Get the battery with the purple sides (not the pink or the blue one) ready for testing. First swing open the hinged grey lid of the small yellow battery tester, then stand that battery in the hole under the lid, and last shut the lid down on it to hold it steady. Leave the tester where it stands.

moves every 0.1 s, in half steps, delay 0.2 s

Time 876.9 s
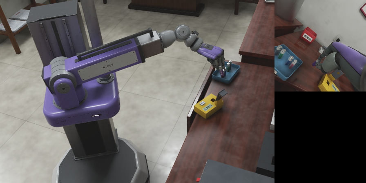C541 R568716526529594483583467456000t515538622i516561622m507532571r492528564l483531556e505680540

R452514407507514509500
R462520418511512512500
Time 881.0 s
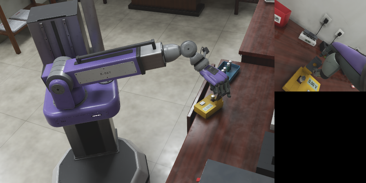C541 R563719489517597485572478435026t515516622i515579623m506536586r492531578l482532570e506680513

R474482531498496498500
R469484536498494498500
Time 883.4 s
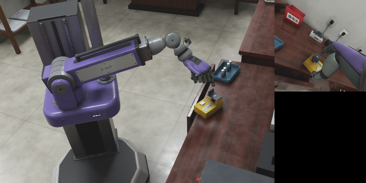C541 R548713507514598489578482440045t515504622i515593621m506536587r492531578l482532570e491672524

R494454497493500491500
R496476497
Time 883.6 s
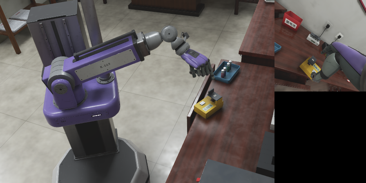C541 R547704506519597486577476441047t515503622i515593621m506536587r492531578l482532570e489668525

R498490498498500498500
hold
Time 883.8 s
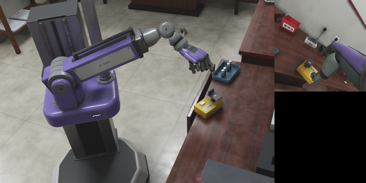C541 R547701506521596484577473441047t515502622i515592621m506536587r492531578l482532570e489667525

hold
hold
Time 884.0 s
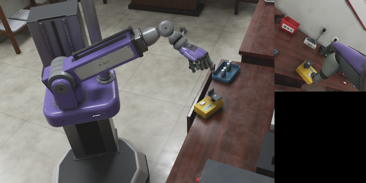C541 R547700506522596483576472442047t515502622i515593621m506536587r492531578l482532570e488667525

hold
hold
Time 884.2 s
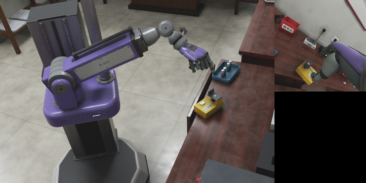C541 R547700506522596483576472442047t515502622i515593621m506536587r492531578l482532570e488667525

hold
hold
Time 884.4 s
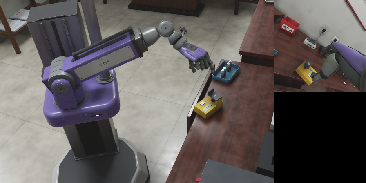C541 R547700506522596483576472442047t515502622i515593621m506536587r492531578l482532570e488667525

hold
hold
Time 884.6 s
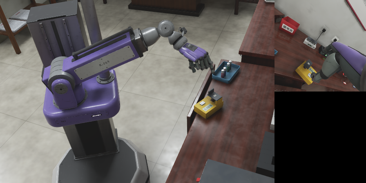C541 R547700506522596483576472442047t515502622i515593621m506536587r492531578l482532570e488667525

hold
hold
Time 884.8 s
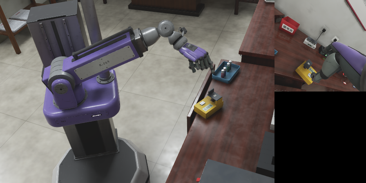C541 R547700506522596483576472442047t515502622i515593621m506536587r492531578l482532570e488667525

done
